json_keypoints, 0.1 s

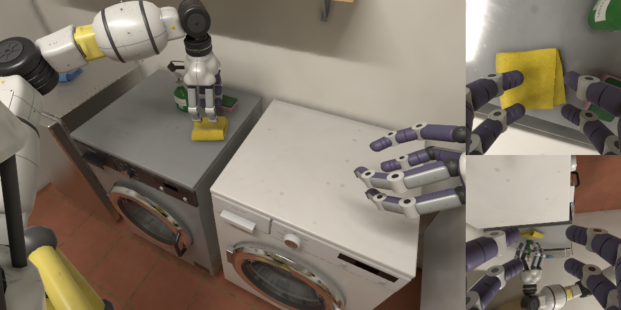R 711 -97 249, -6 76 -64, -100 -8 0, 70, tips 29 -48 235, 29 47 235, -29 47 235, -29 -48 235. L 759 510 83, 4 1 -100, 81 58 3, 60, tips 29 43 234, 29 -43 234, -29 -43 234, -29 43 235. Camera 230 -129 704, 49 48 -73, 67 -74 -4
{"right": {"points": [718.0, -188.6, 325.5, 755.4, -93.2, 248.5, 666.0, -100.3, 248.5], "thumb": [29.5, -48.2, 234.7], "index": [29.5, 47.2, 234.7], "middle": [-29.5, 47.2, 234.7], "ring": [-29.5, -47.8, 234.8]}, "left": {"points": [754.9, 509.1, 203.4, 791.8, 532.9, 84.8, 726.5, 486.5, 82.2], "thumb": [29.4, 43.1, 234.4], "index": [29.5, -42.7, 234.1], "middle": [-29.5, -42.7, 234.3], "ring": [-29.5, 42.9, 234.6]}}

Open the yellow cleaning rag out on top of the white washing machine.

{"right": {"points": [717.9, -188.4, 325.7, 755.4, -93.1, 248.8, 665.9, -100.1, 248.8], "thumb": [29.5, -48.1, 234.8], "index": [29.5, 47.6, 234.8], "middle": [-29.5, 47.6, 234.8], "ring": [-29.5, -48.2, 234.9]}, "left": {"points": [754.8, 500.5, 173.4, 785.0, 521.2, 52.4, 719.3, 476.2, 54.6], "thumb": [29.4, 43.5, 234.2], "index": [29.5, -42.3, 234.0], "middle": [-29.5, -43.1, 234.2], "ring": [-29.5, 43.6, 234.4]}}
